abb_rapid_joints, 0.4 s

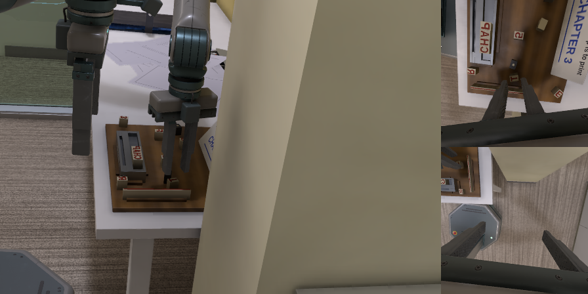R joints 11 81 -15 144 -98 95 -124, 333 -403 273, 0 0 -100, 0 -100 0, 128. L joints 76 -7 -112 80 78 -69 -156, 499 -156 72, 0 0 -100, 93 38 0, 30. Torso joints 813. Camera 404 -1241 686, 15 88 -45, 99 -10 13
T_ROB_R: MoveAbsJ [11.5,80.7,-15.5,144.3,-98.5,95.2,-123.9], vmax, fine, tool0;
T_ROB_R: g_MoveTo 128.0;
T_ROB_L: MoveAbsJ [75.7,-6.9,-111.6,80.4,78.3,-68.6,-155.8], vmax, fine, tool0;
T_ROB_L: g_MoveTo 29.8;
Set_torso [812.7];

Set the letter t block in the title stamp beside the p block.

T_ROB_R: MoveAbsJ [11.4,80.7,-15.5,144.3,-98.4,95.1,-124.0], vmax, fine, tool0;
T_ROB_L: MoveAbsJ [75.3,-7.0,-111.8,80.1,77.8,-68.2,-155.7], vmax, fine, tool0;
